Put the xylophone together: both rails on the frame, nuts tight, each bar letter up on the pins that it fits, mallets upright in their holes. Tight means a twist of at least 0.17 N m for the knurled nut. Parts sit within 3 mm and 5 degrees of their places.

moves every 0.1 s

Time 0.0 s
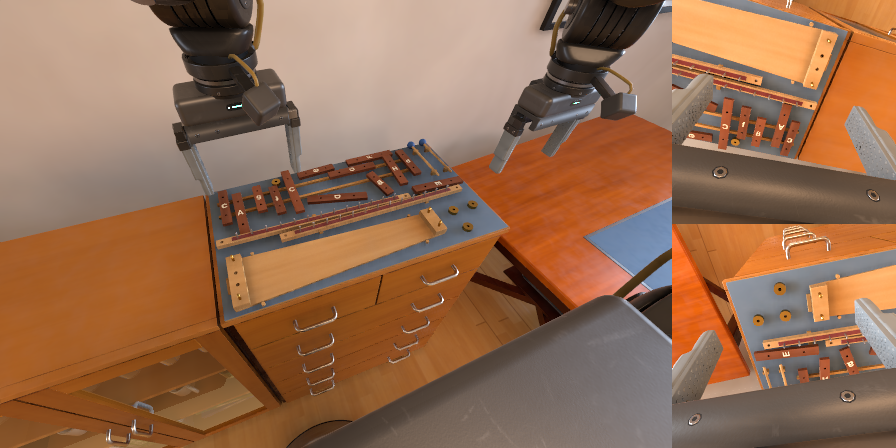C549 R581583350500600500408500462110e619499303 L471571325500600500408500461110e442480264

hold
B500500498
B500500492
B500500484
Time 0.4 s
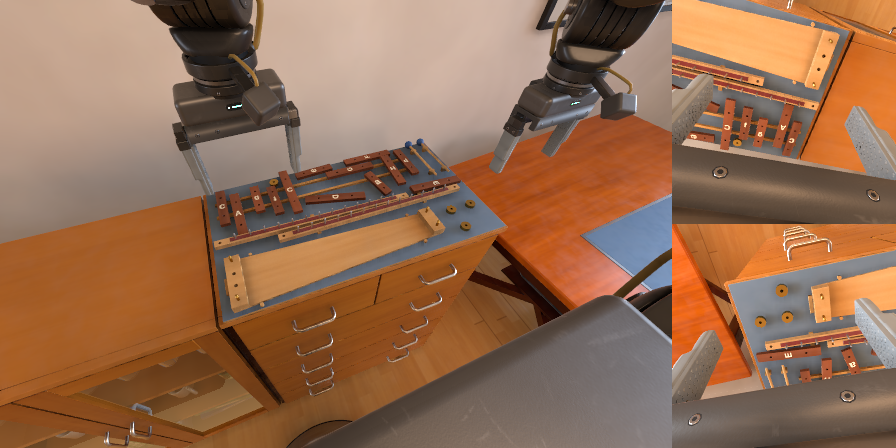C549 R581583350500600500408500462110e619499303 L471571325500600500408500461110e442480264

B500500476
R502500499 B500500468
B500500461
B500500454
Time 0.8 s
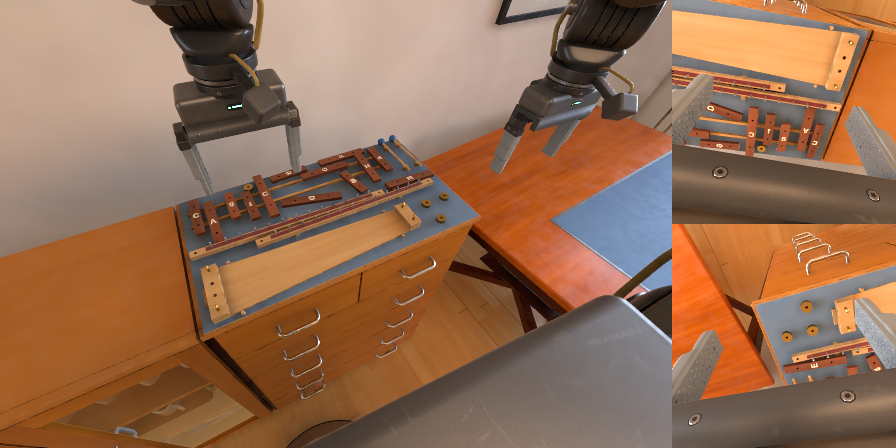C549 R581583350500600500408500462110e618499304 L471571325500600500408500461110e441480263

L501500500 B500500448
B500500442
R501500499 B500500436
L501499499 B500500431
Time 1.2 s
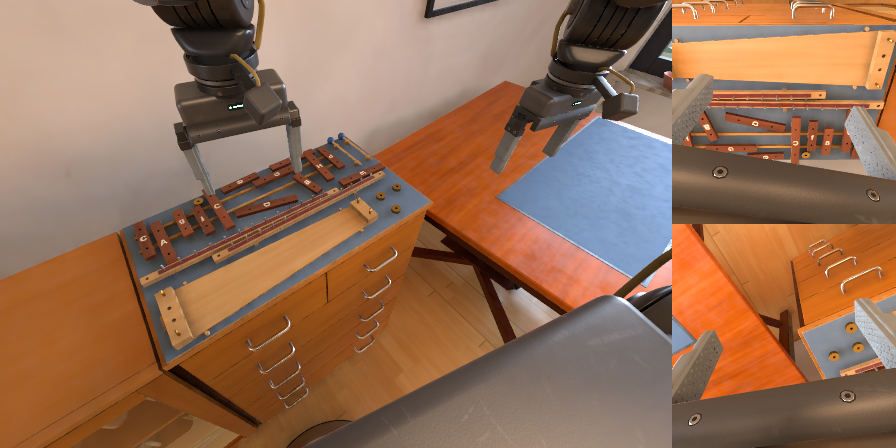C549 R582583350500600500408500462110e617499305 L471571325500600500408500461110e441480262

B500500427
B500500423
R500499499 B500500419
B500500419
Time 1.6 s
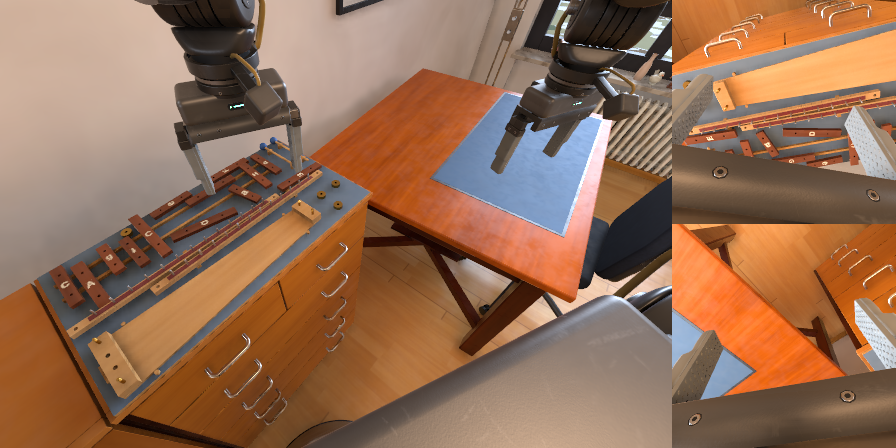C549 R582583350500600500408500462110e616500306 L471571325500600500408500461110e440480262

B500500416
B500500416
B500500415
B500500417
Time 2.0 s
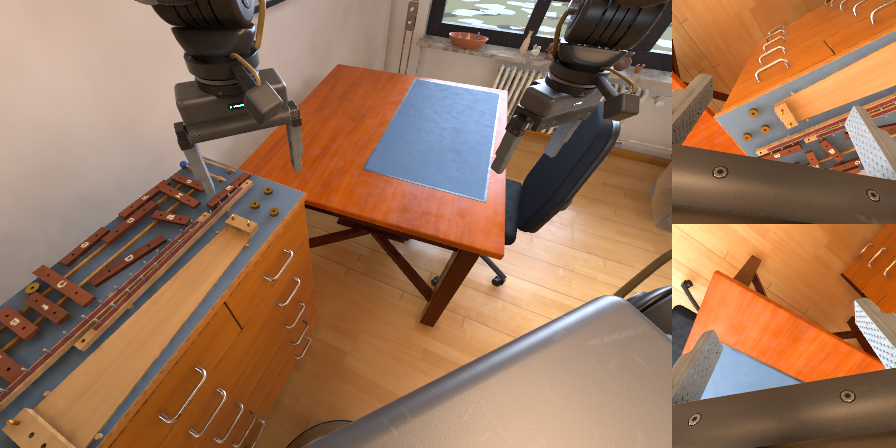C549 R582583350500600500408500462110e616500306 L471571325500600500408500461110e440480262

B500500418
B500500422
B500500423
B500500428
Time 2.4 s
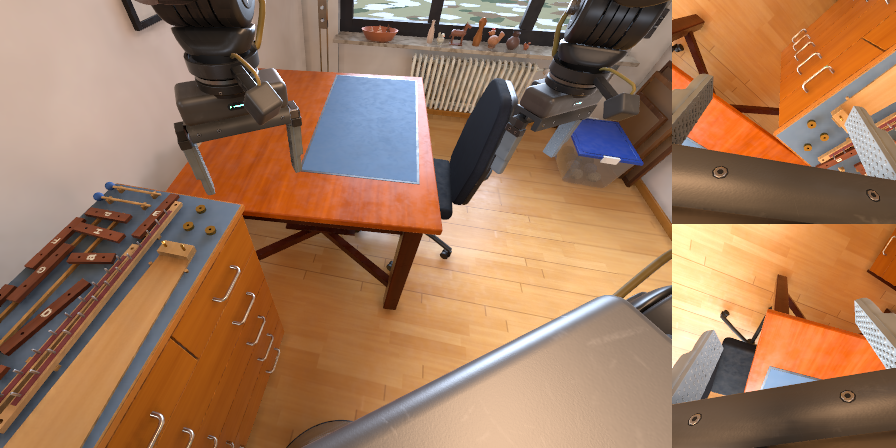C549 R582583350500600500408500462110e617500305 L471571325500600500408500461110e440480262

B500500432
B500500438
B500500443
B500500450
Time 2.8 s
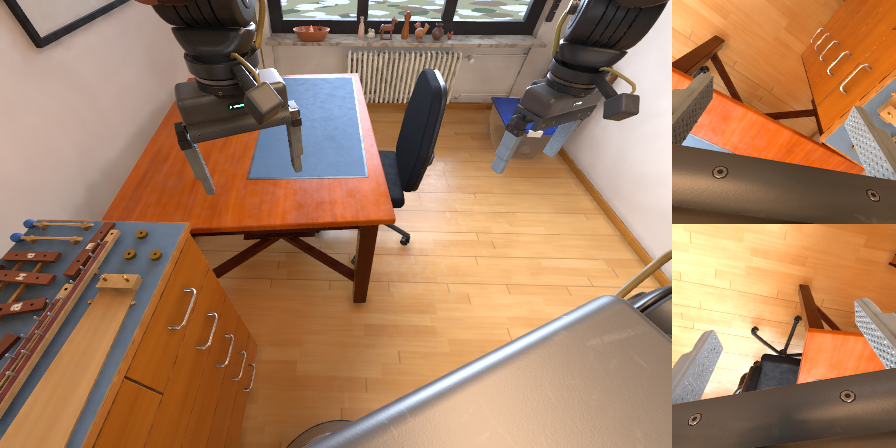C549 R582583350500600500408500462110e617500304 L471571325500600500408500461110e441480263

R498499500 B500500456
B500500463
L498500500 B500500471
R499500500 B500500479
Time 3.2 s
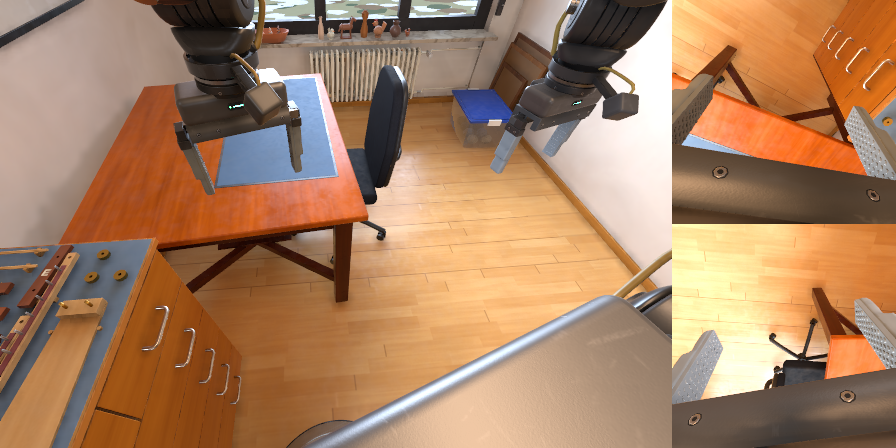C549 R581583350500600500408500462110e618499303 L471571325500600500408500461110e441480264

B500500487
R498500501 L498500499 B500500494
B506500499
B517500500
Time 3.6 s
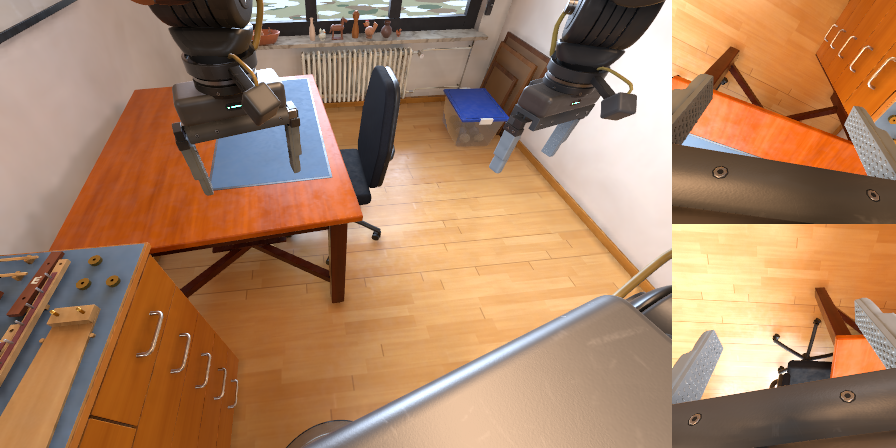C549 R581583351500600500408500462110e619499303 L471570325500600500408500461110e441480264

B530500500
B542500500
B551500500
B558500500
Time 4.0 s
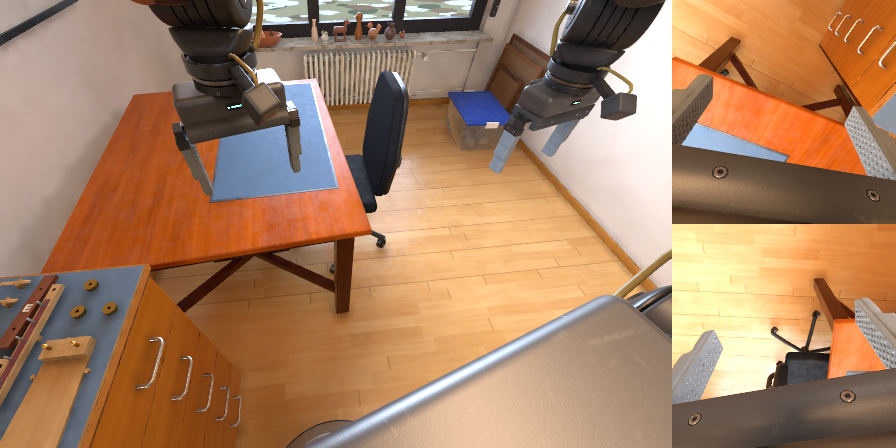C549 R581583351500600500408500462110e620499300 L471571324500600500408500461110e443480261

B562500500
B563500500
B562500500
B557500500
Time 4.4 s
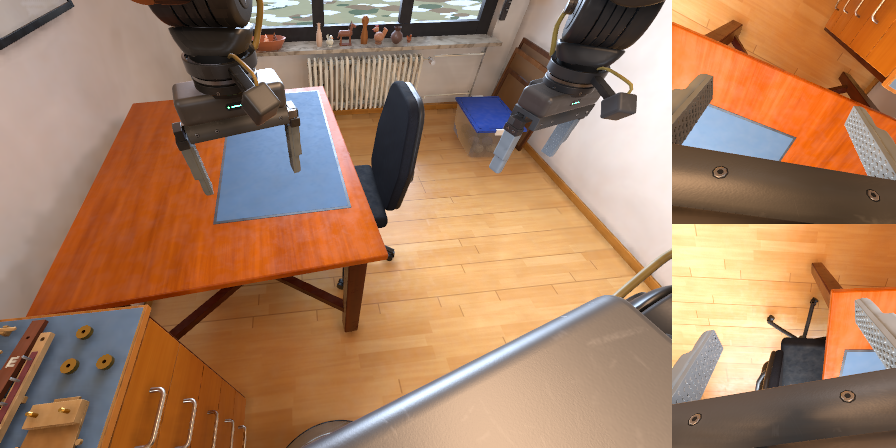C549 R581583350500600500408500462110e620499299 L471571324500600500408500461110e443480261

B549500500
B539500499
B529500499
B516500500
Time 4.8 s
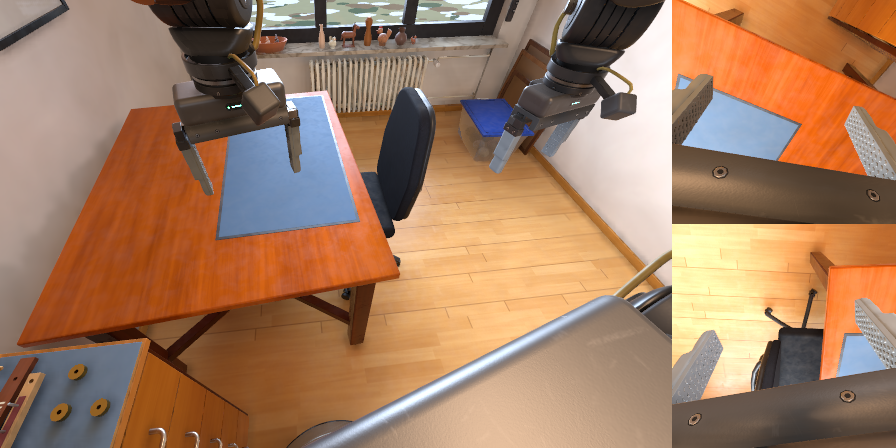C549 R581584350500600500408500462110e620499301 L471571324500600499408500461110e442480262

R501498495 B505500502
B499500507
B499500515
B500500523
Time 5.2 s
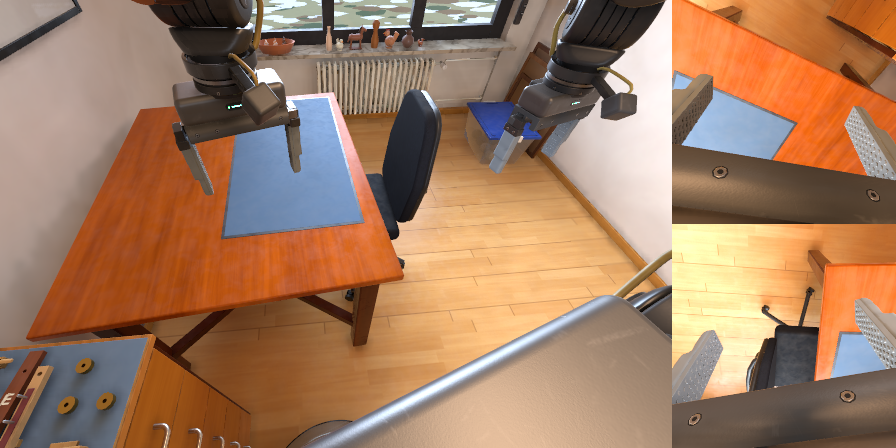C549 R581583351500600500408500462110e619499302 L471570325500600500408500461110e441480266

R497500503 B500500530
B500500537
B500500544
R499499498 L499499498 B500500550
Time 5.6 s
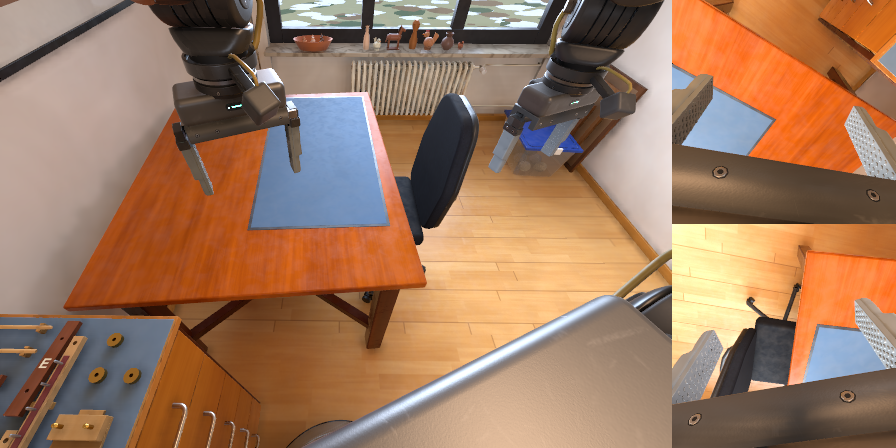C549 R581583350500600500408500462110e620499300 L471571324500600500408500461110e442480265

B499500556
L499500499 B500500562
B500500567
L498501501 B500500571
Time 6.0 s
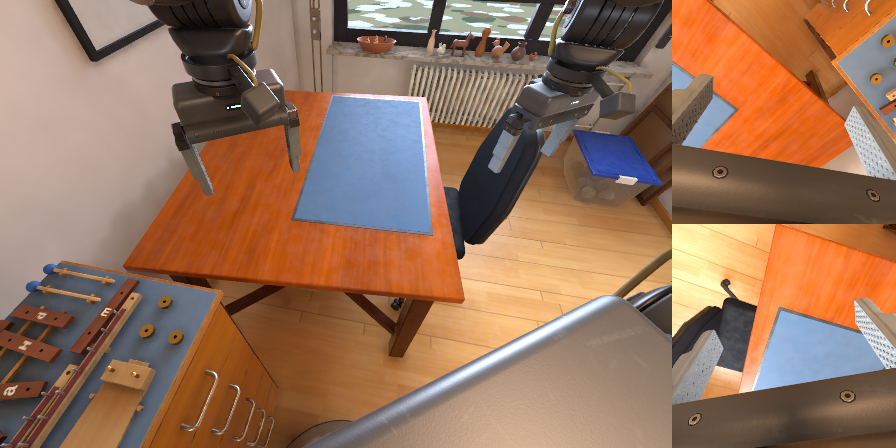C549 R581583351500600500408500462110e621499300 L471571324500600500408500461110e443480266

R498500501 B500500575
B500500579
L499499498 B500500582
B500500583
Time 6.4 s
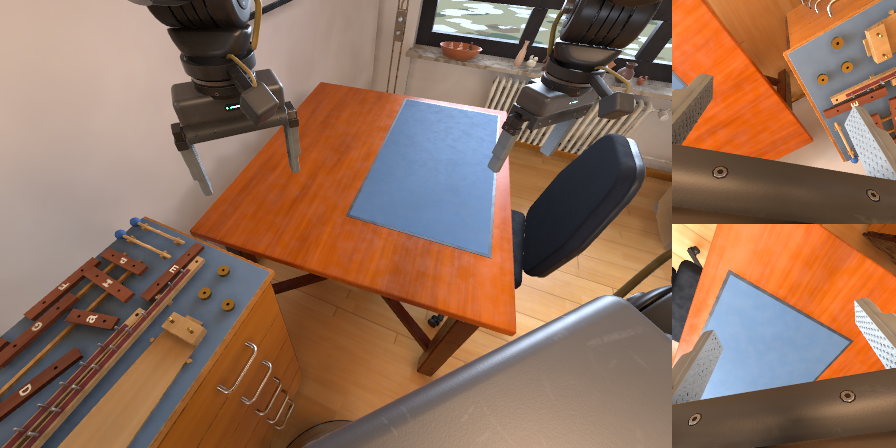C549 R581583351500600500408500462110e621499299 L470571324500600500408500461110e443480266

B500500584
B500500584
B500500583
B500500584
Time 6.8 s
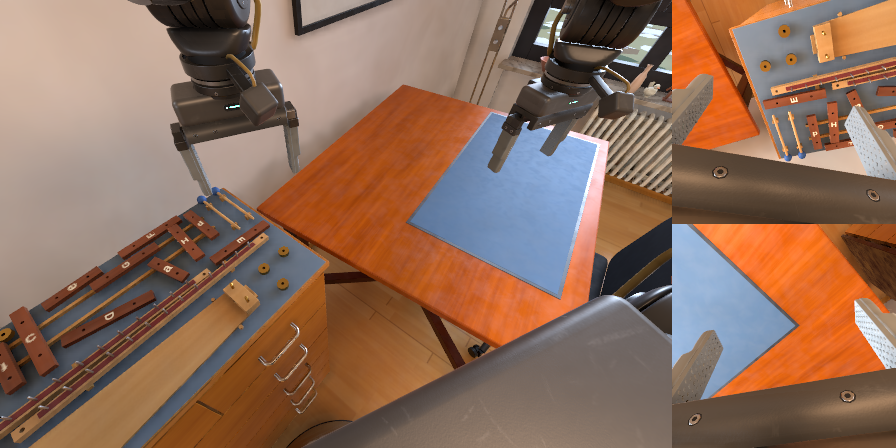C549 R581583351500600500408500462110e621499299 L470571324500600500408500461110e443480266

B500500581
B500500579
B500500575
B500500572
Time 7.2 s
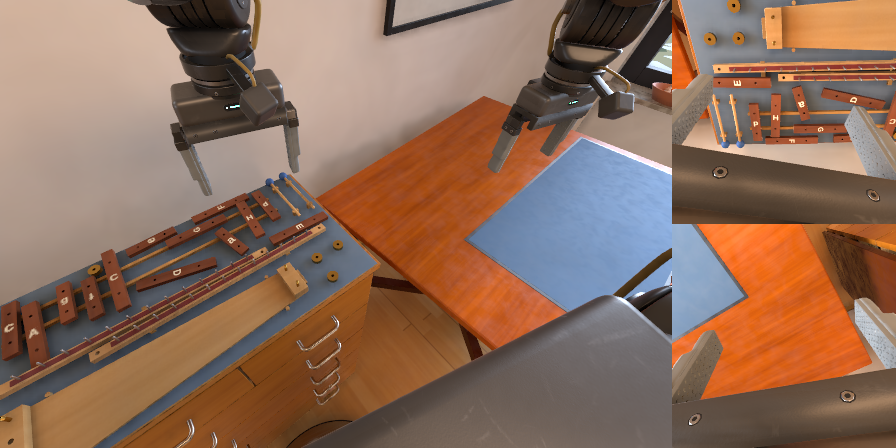C549 R581583351500600500408500462110e621499300 L470571324500600500408500461110e443480266

R501500499 B500500569
B500500562
B500500556
B500500550
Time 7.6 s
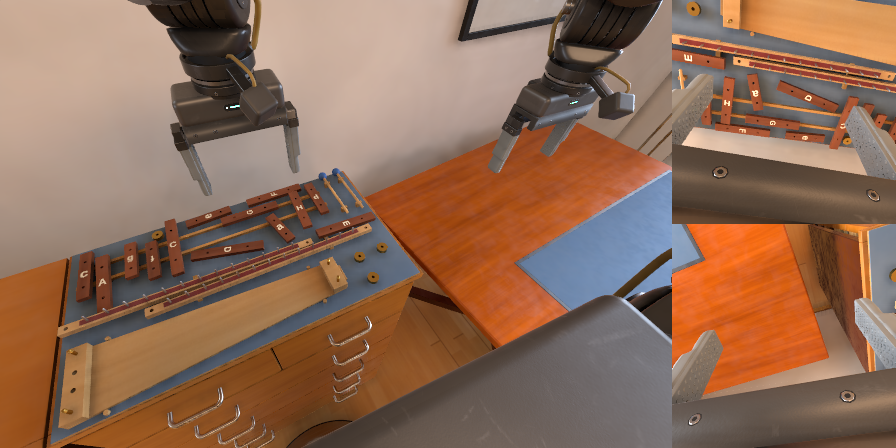C549 R581583351500600500408500462110e620499301 L470571324500600500408500461110e442480265

R501500499 B500500544
L502500500 B500500538
B500500531
B500500523
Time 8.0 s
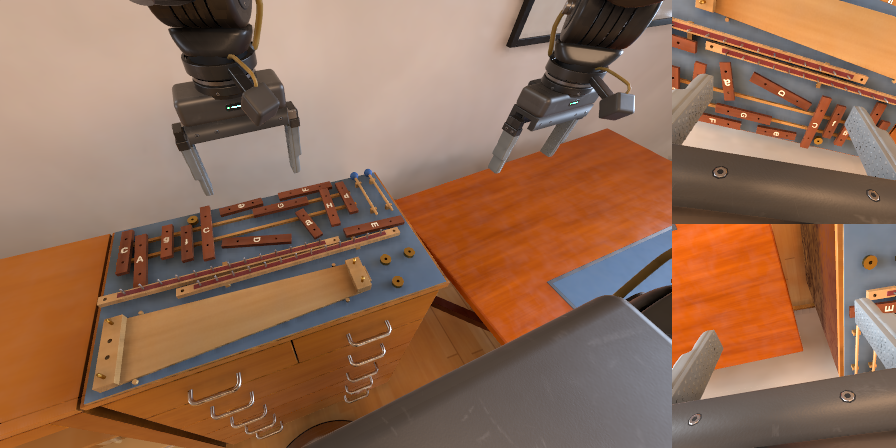C549 R581583351500600500408500462110e620499302 L471571324500600500408500461110e442480265

R501500499 B500500516
R502500499 B500500508
hold
hold
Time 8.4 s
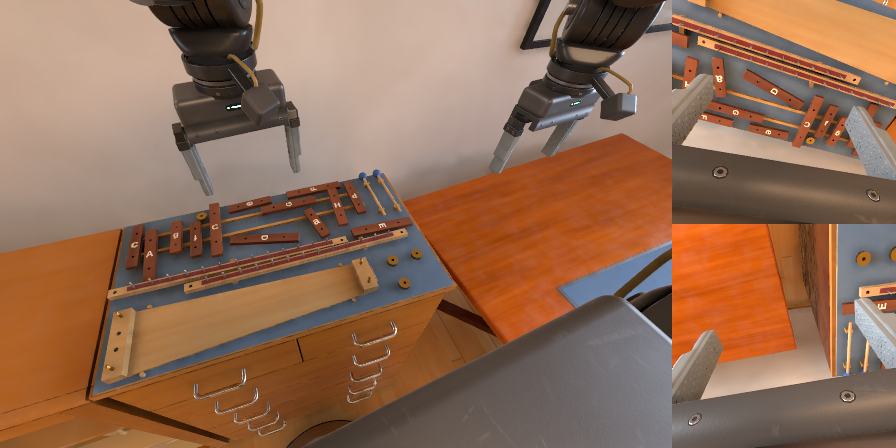C549 R581583350500600500408500462110e619499303 L471571325500600500408500461110e441480264

L501499500
hold
R499499500
hold
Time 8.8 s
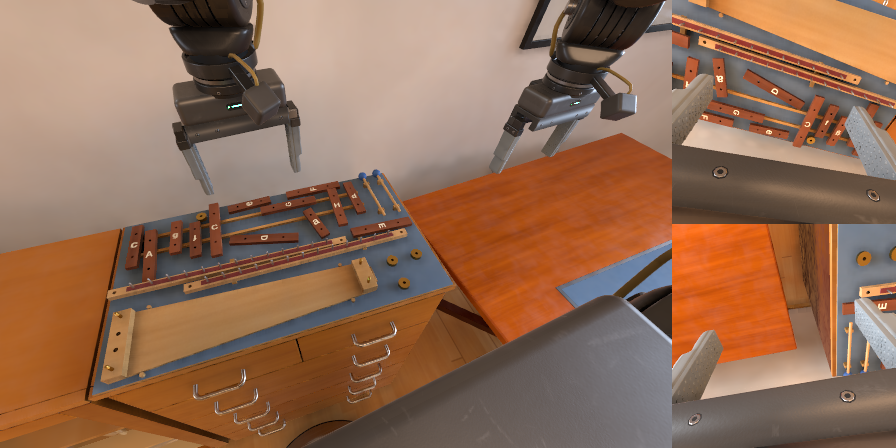C549 R581583350500600500408500462110e619499303 L471571325500600500408500461110e442480264

hold
hold
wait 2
R502500500500499501500
R504500499501497502500
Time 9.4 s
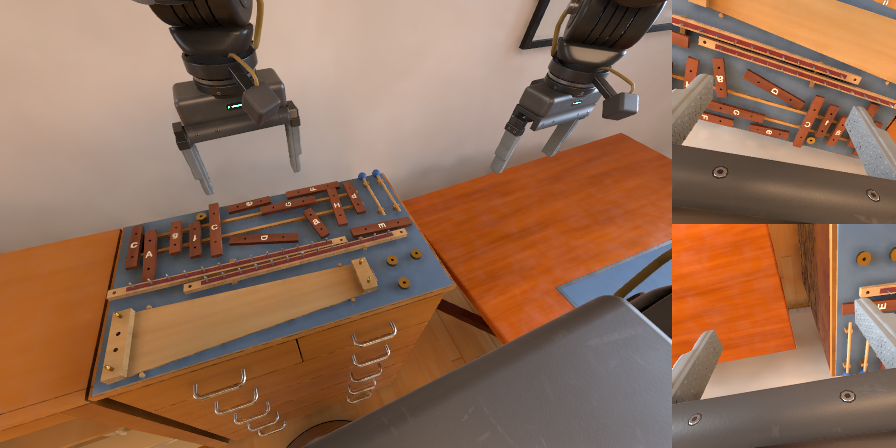C549 R582583350499600500408499461110e619500302 L471571325500600500408500461110e442480264

R506500499501496502500
R508501498501494503500
R509502499502493504500e512506490
R510503498502491504500
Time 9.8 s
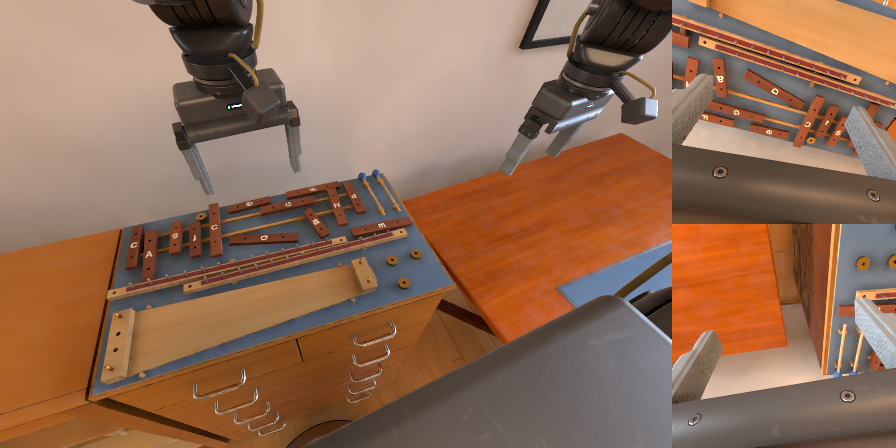C549 R585584350494600502412496453110e624502299 L471571325500600500408500461110e441480264

R510503498502490505500
R510505498503488506500
R510507498504486507500e520518485
R509509497505485507500
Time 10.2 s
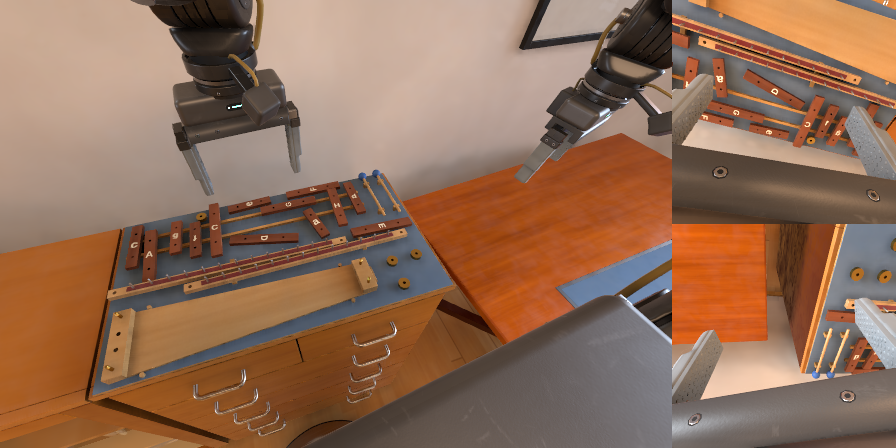C549 R589586349485599505423491437110e631509294 L471571325500600500408500461110e441480264

R506510497505483508500
R503512498506481508500
R499514500507479509500
R495516501509477509500
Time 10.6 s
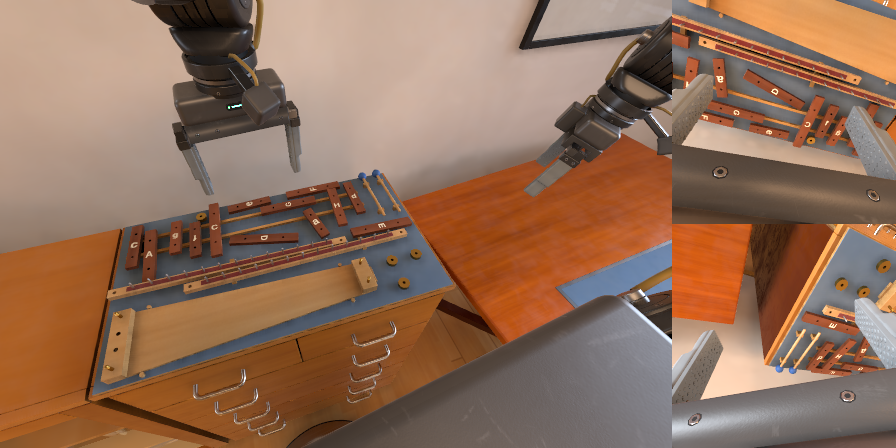C549 R590592349470595507445489417110e639520289 L471571325500600500408500461110e442480264

R491517501510475509500e514535496
R486518502512472509500e512538500
R480517503513470509500e509540505
R474516505515469509500e505539509
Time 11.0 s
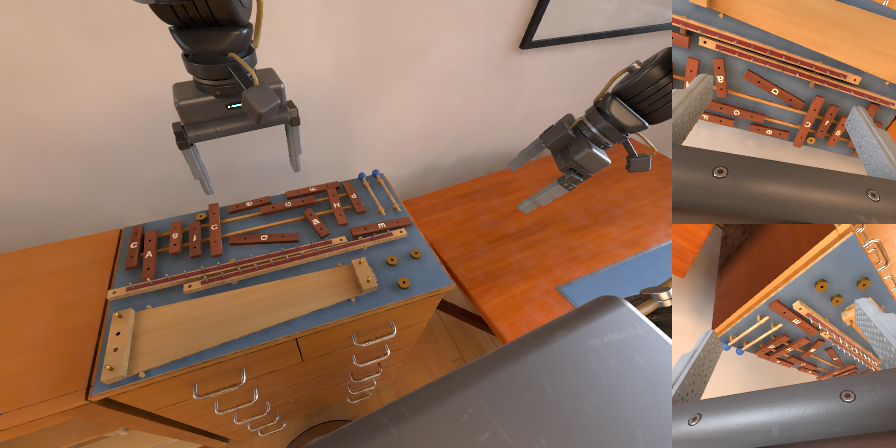C549 R583599350455589508483501401110e644535289 L471571325500600500408500461110e441480264

R469515507516468509500e502537513
R464512508518466509500e498536518
R459510508520465508500e493533523
R454507508522463507500
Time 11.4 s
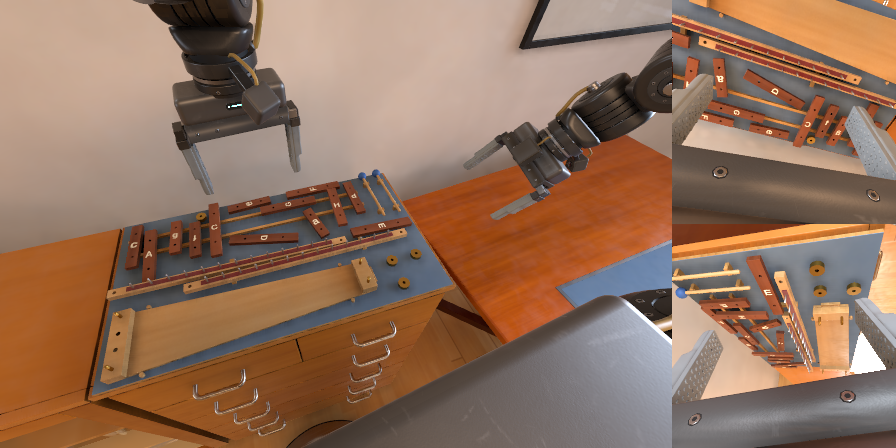C549 R568604353441581505529527408110e644550296 L471571325500600500408500461110e441480264

R452503507523463507500e486525529
R451501505524462506500e483520530
R449499503525461505500e479512533
R449499500526460504500e476507536
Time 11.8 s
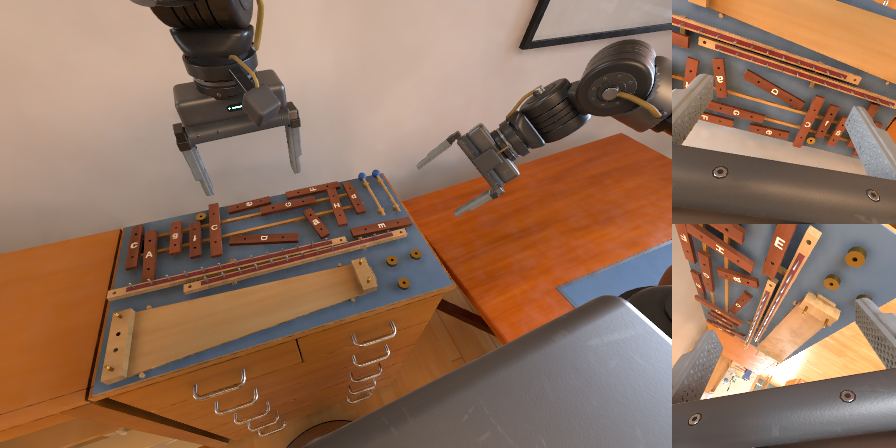C549 R548604355434575497566556451110e636559309 L471571325500600500408500461110e441480264

R451498496525459503500e473499536
R453500492525458501500e469494535
R459500490524459500500e469489534
R463501488523459498500e466483533
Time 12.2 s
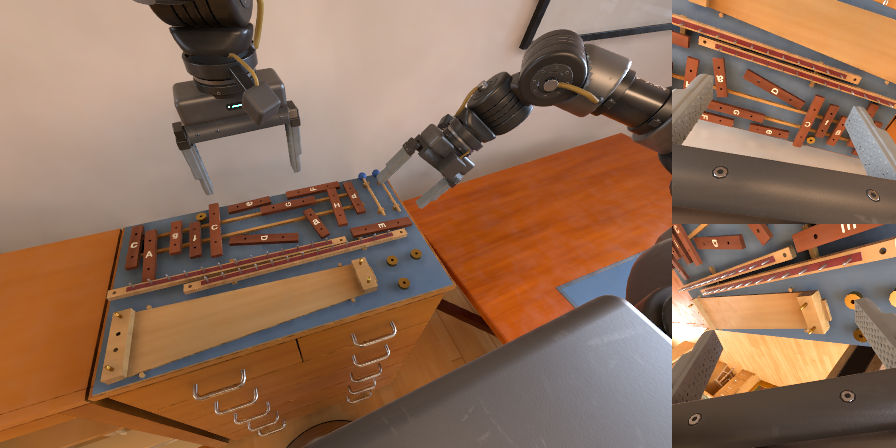C549 R530604352439578485576563517110e624557324 L471571325500600500408500461110e442480264

R471501488522460497500e466477528
R477501489522460496500e468472525
R484500491521461495500e469467520
R490499494519463494500e469465516
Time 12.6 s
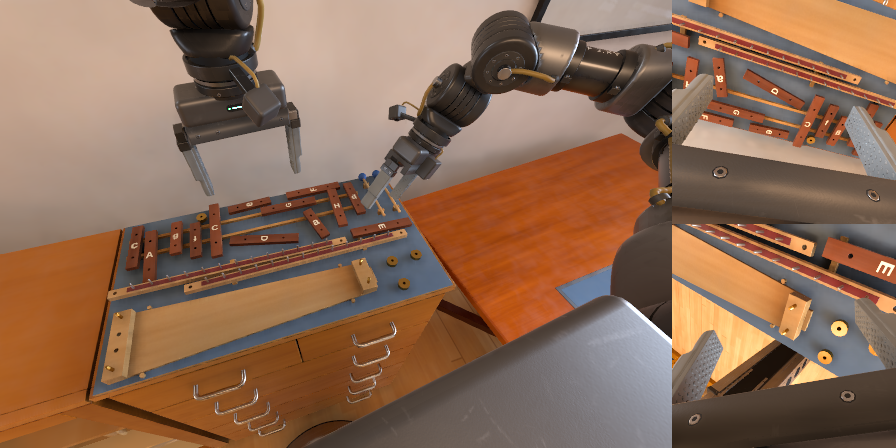C549 R521605348454587480554545572110e611546334 L471571325500600500408500461110e442480264

R495498497518465493500e470464512
R500496500517468493500e472462507
R504495503515470492500e476461503
R508494505513473491500e477464501
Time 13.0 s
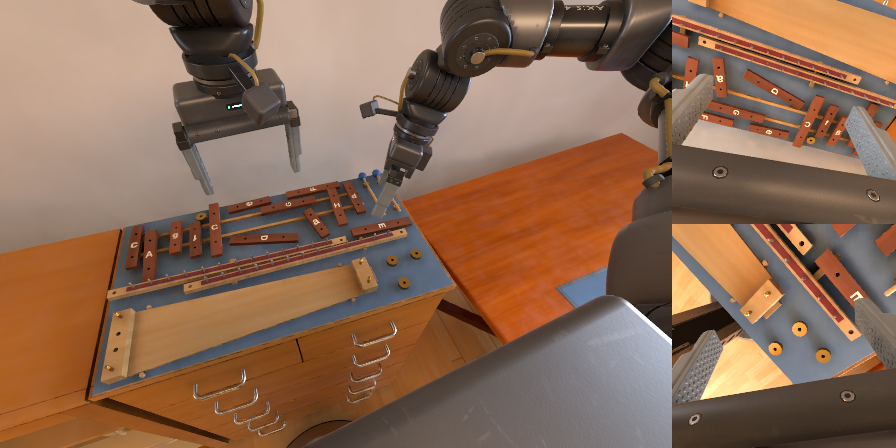C549 R521603348473595484518521596110e599530338 L471571325500600500408500461110e442480264

R510492506512475491500e479466498
R511491507511477491500e481468496
R512491507509480491500e483470494
R513491507508483492500e486472493
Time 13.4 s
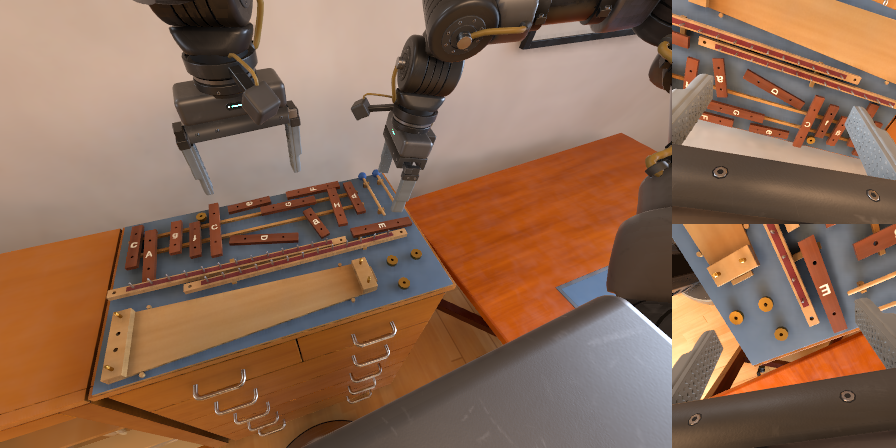C549 R526600351489599492489507599110e592517336 L471571325500600500408500461110e442480264

R512491507507486493500e488476492
R511491507506488494500e490480493
R510492506504491494500e491484494
R508494504503493495500e493487495
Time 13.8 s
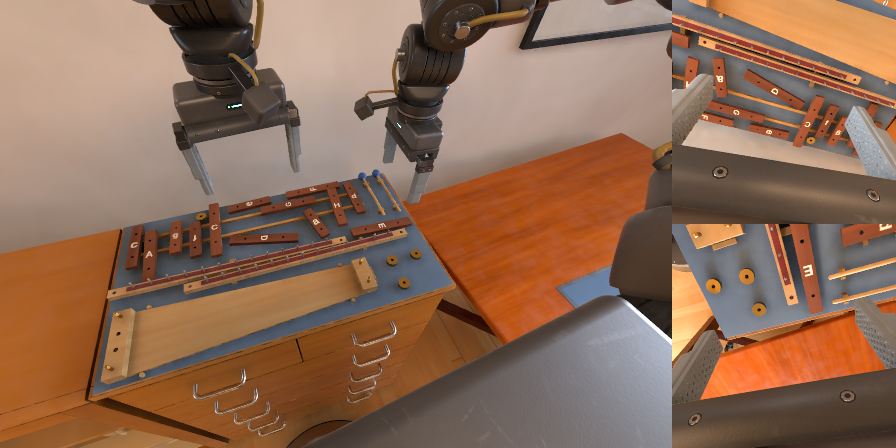C549 R531596354498600498473501596110e588509334 L471571325500600500408500461110e442480264

R505496503502495497500e495491496
hold
R501498501501499499500
hold
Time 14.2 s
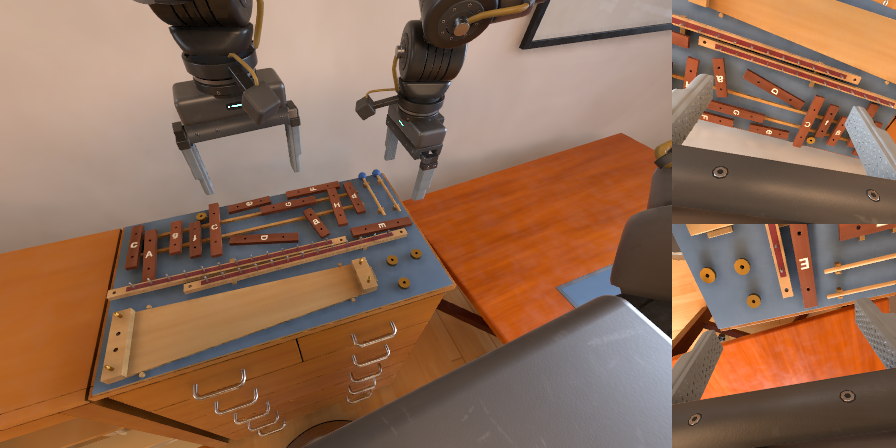C549 R532595355500600500470500595110e586506332 L471571325500600500408500461110e442480264

hold
hold
R499504499500500500490 L498498500500496500500
R500511499500500500460 L497497500500490500493
R500531500500501500460e501525514 L494502500500478500500
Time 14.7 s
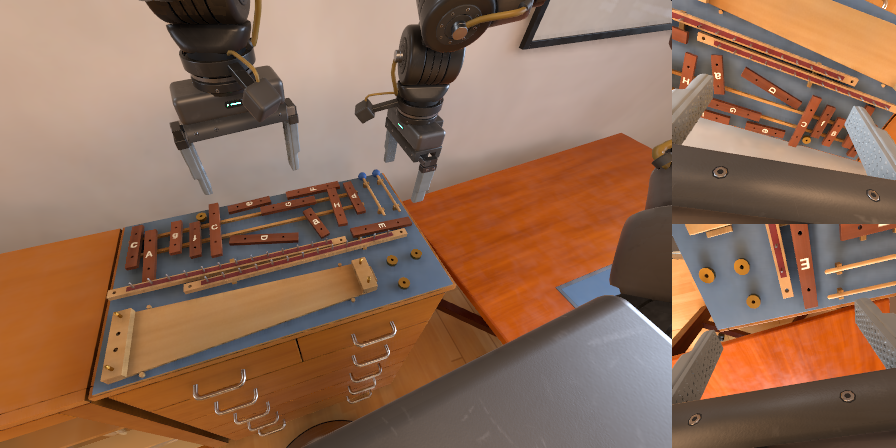C549 R532597354500600500470500595106e586507333 L470570325500600500410500456110e441480264

R499550500500501500460e500539521 L490508499500467500487e481508510
R499562500499500500460e498546523 L488512500500459500500e475511513
R499560501500500501460e498547520 L487512501500457500494e477510512
R499546500500500501460 L487512500500457500500e481509510
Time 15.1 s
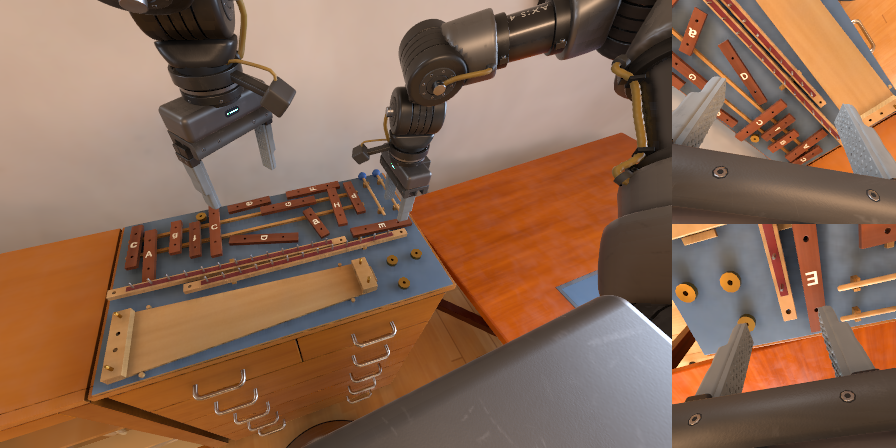C549 R531620354500600499470501595048e585524341 L466574324500600500445500416091e433483268

R500530499 L487511498500457500494
R501513498 L487511497500457500500
L487511498500457500494
L487512500500456500500
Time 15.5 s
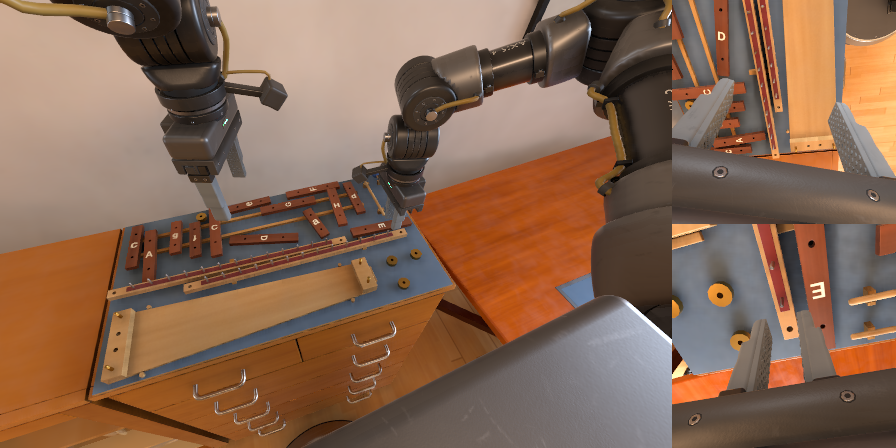C549 R531628354500600500470500595023e585531344 L461579324500600500504500400079e425488272

L488513500500456500494
L487513500500456500500
L488512499500457500494
L487511499500457500500e484511505
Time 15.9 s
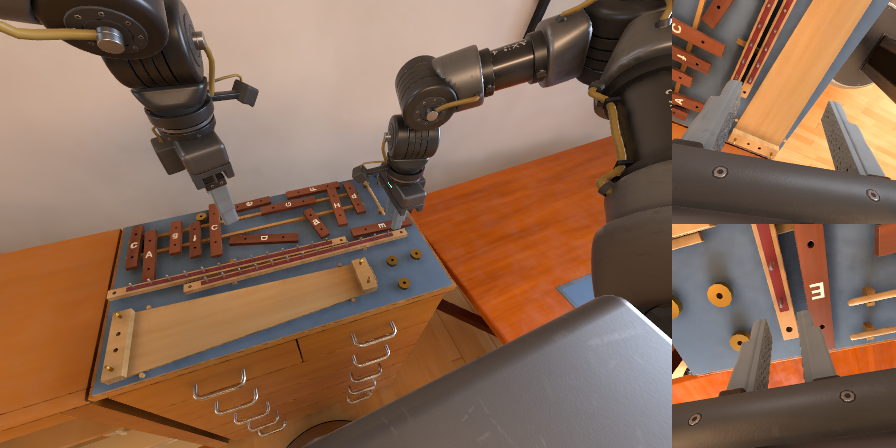C549 R531628354499600500470500595023e585530344 L455584324500600500562500421067e417493275

L487512499500456500493e485512505
L487512499500456500500e484513505
L488512499500456500494e484514505
L487512500500456500500e484514505
